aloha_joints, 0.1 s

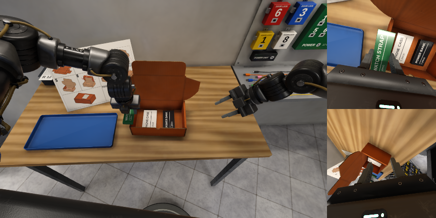R joints 82 46 -97 98 -46 10 10, 554 -185 167, 11 59 -80, -71 -52 -47, 51. L joints 92 26 -115 105 -68 -18 -5, 531 216 119, 23 8 -97, 12 -99 -6, 44. Torso joints 859. Base. Head 7 53. Camera 124 10 697, 60 7 -79, 12 -99 0
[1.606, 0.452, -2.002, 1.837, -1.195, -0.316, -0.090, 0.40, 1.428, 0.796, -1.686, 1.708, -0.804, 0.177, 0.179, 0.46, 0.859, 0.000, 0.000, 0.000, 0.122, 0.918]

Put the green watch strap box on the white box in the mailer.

[1.587, 0.337, -1.982, 1.738, -1.186, -0.298, -0.083, 0.35, 1.429, 0.797, -1.686, 1.710, -0.804, 0.176, 0.180, 0.46, 0.858, 0.000, 0.000, 0.000, 0.121, 0.918]
